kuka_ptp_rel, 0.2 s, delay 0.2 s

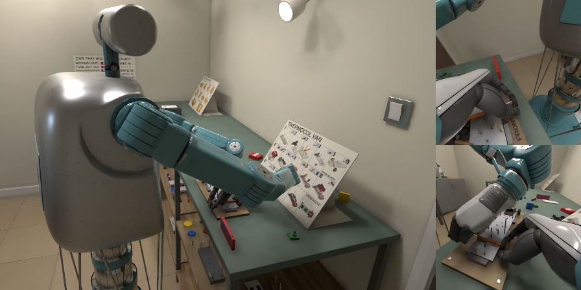R joints 60 19 -69 50 115 -75 -51, 455 -65 27, -54 22 -81, 26 96 8, 12, tips 15 28 124, 15 66 126, 7 44 67. L joints 66 3 -85 57 108 -79 -45, 354 -41 30, -51 21 -84, 24 97 9, 14, tips 15 -26 126, 17 -66 126, 7 -44 67. Torso joints 360. Base. Camera -147 -810 600, 52 78 -35, 84 -54 4

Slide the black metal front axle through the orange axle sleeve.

R: GRIP(0.0)
L: PTP_REL {A1 -0.13, A2 -0.15, A3 -0.01, A4 -0.42, A5 -0.06, A6 0.00, A7 -0.30}
L: GRIP(10.7)
